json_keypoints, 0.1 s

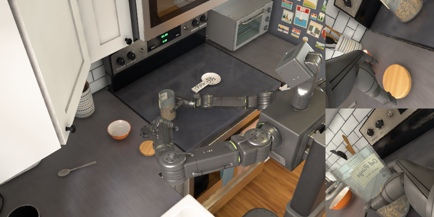R 661 126 71, 22 96 -18, 97 -22 1, 76, tips 13 -6 104, 17 84 105, 4 82 107, -10 82 103, -23 89 85. L 552 339 62, 8 20 -98, -97 22 -3, 60, tips 13 10 103, 13 -88 104, 5 -37 64, -8 -33 57, -18 -32 53. Camera -360 982 1293, 57 -46 -68, -66 -75 -4
{"right": {"points": [634.1, 10.7, 92.7, 613.9, 136.5, 71.1, 707.5, 115.0, 71.6], "thumb": [13.4, -6.0, 104.1], "index": [17.1, 83.6, 104.9], "middle": [3.8, 81.7, 106.7], "ring": [-10.3, 82.4, 103.5], "little": [-23.3, 89.1, 84.7]}, "left": {"points": [543.0, 315.0, 179.7, 513.2, 347.9, 61.3, 591.1, 330.0, 63.7], "thumb": [12.9, 10.4, 103.0], "index": [12.8, -87.5, 104.3], "middle": [5.2, -36.9, 63.6], "ring": [-8.4, -33.2, 57.4], "little": [-18.2, -32.1, 53.2]}}

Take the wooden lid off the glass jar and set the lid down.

{"right": {"points": [634.1, 11.2, 92.1, 621.2, 135.3, 70.7, 699.9, 117.3, 70.7], "thumb": [14.8, 38.8, 102.0], "index": [16.0, 61.3, 107.0], "middle": [4.0, 52.7, 102.3], "ring": [-9.7, 78.9, 103.6], "little": [-23.2, 89.1, 84.7]}, "left": {"points": [543.2, 315.1, 179.6, 514.7, 347.7, 61.2, 589.8, 330.4, 63.5], "thumb": [12.9, 8.4, 104.0], "index": [12.8, -86.5, 104.3], "middle": [5.1, -36.2, 62.1], "ring": [-8.5, -33.6, 55.3], "little": [-17.4, -33.3, 50.1]}}
